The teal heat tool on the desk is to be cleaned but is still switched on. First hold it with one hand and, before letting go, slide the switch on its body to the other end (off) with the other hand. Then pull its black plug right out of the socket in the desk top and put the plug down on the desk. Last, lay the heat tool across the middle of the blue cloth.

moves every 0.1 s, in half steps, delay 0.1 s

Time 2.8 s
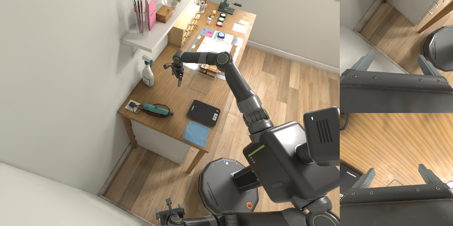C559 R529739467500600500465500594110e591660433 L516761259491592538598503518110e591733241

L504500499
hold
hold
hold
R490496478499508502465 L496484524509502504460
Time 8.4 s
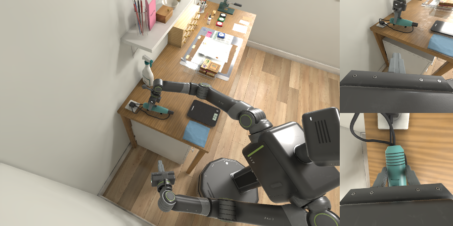C559 R484755415476596487528520594044e571708419 L503725311483544588598514512000e583721254

R500450419497504503500
R501458406495504504500
R500462401495506504500
R501464398494506502500
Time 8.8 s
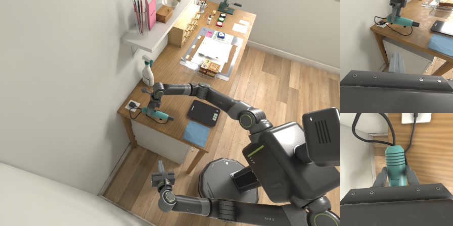C559 R484746397473595486531522592044e570707419 L503725311483544588598514512000e583721254

R500470396494506502500
R500480394495506504500
R502486394495504504500
R502490394495504504500
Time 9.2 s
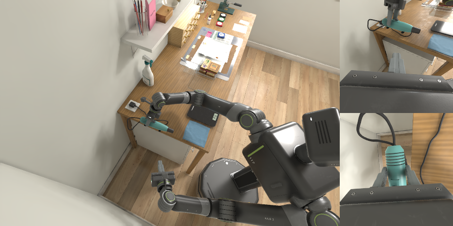C559 R484741374470594484535526590044e564714410 L503725311483544588598514512000e583721254

R501492392495506504500
R499494392494506502500
R499496392494506502500
R501496392495506504500
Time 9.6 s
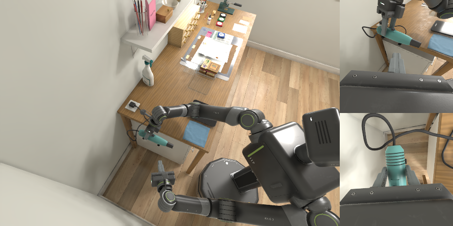C559 R483740348467593482539531587044e556727388 L503725311483544588598514512000e583721254

R502494394495504504500
R500492396497504503500
R500494402497504503500
R502496416497504503500
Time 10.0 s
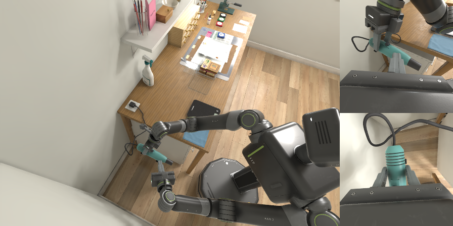C559 R483740327465592481541534585044e553732371 L503725311483544588598514512000e583721254

R503496435497504503500
R503494464 L504498501
hold
hold
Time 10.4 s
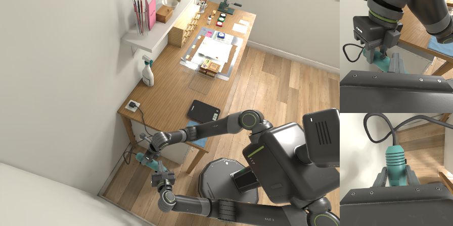C559 R483739316463591481542535583044e552735357 L503725311483544588598514512000e583721255

hold
hold
R503496497 L494506502
L483514507498498501500
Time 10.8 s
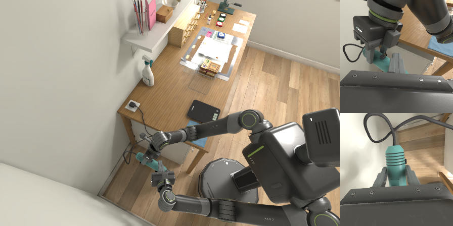C559 R483739316463591480542536583044e552735357 L503726311483544588598514512000e583721255

L477514508
L476512511
L478508510
L482502509
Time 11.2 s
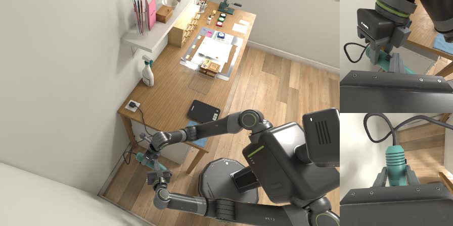C559 R483739316463591480542536583044e552735357 L497729313483545588598514512000e579714254

L488498508
L493498504
hold
hold
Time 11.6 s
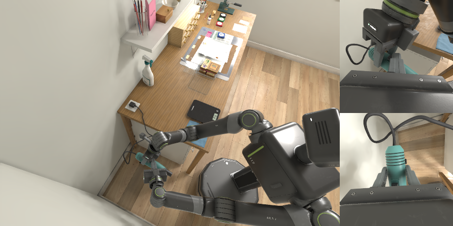C559 R482740316462591481543536583044e552735357 L493730315483545588598514512000e576706254

hold
R513496523499500498500 L516490489
R519498553501500498500 L527482476
R522500579501500498500 L536474465
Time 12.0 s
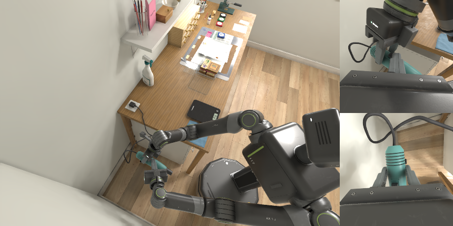C559 R484740320463591481543535583044e552735359 L495729313483545588598514512000e577708254

R521500592503500497500 L536466457500500500540
R523500599503502497500 L531462448500500500540
R524500603503502495500 L524458446500502500540
R522502604503502495500 L518458452500502500540
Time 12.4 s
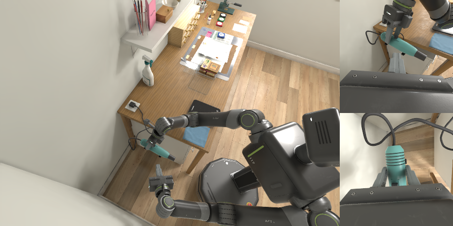C559 R488741341465592483544532584044e556732380 L501722303482545587598514513000e581718250

R523502606503502497500 L512464461500500500540
R525500605505502496500 L509480479500500500540
R525500605505502496500 L507492494500502500540
R523502606503502497500 L504496499502500499540
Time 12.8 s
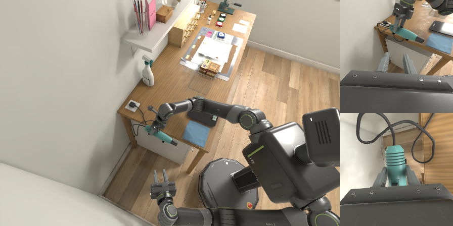C559 R492742364467594487546528584044e565722405 L503716297482545587598514512041e581719245

R525502605503502495500 L504498499502500499540
R525500605505502495500 L504498499500500500540
R524500603 L503498497500500500533
R524500603503502497500
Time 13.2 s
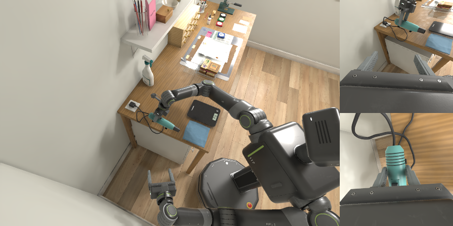C559 R497743388470595490548524584044e577706423 L503716297483545588598514512098e581718245

R525500605505502496500
R524506603505502496500
R526514601503502497500
R525526597
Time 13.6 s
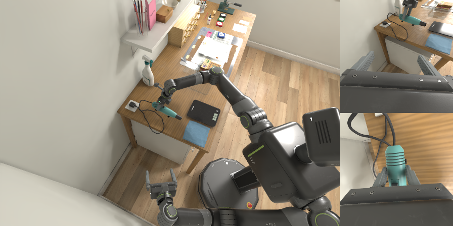C559 R501745411472596493550521584044e587687433 L503716297483545588598514512110e581718245

R524536593501500498500
R522542587503500497500
R521546577
R518544559502502499500
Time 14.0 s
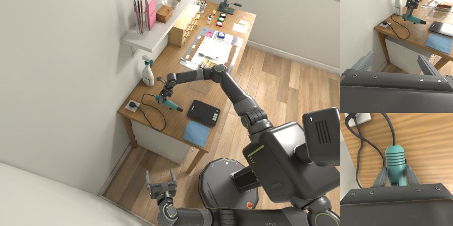C559 R505754432474596494550519584044e591684435 L503716297483545588598513512110e581718245

R514538542
R510530522
R506522507500500500520
R504510499
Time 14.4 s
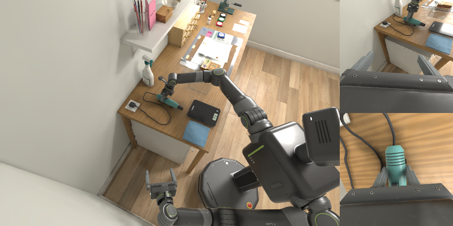C559 R507763440474596495551519584044e593692435 L503716297483545588598514512110e581718245

hold
hold
hold
hold
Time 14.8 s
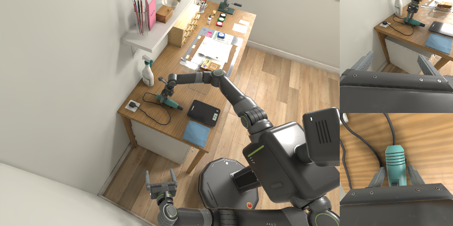C559 R507764440474596495551519584064e592694434 L503716297483545588598513512110e581718245

hold
hold
R507472502
R509448502502500501500
R496440495505500503500
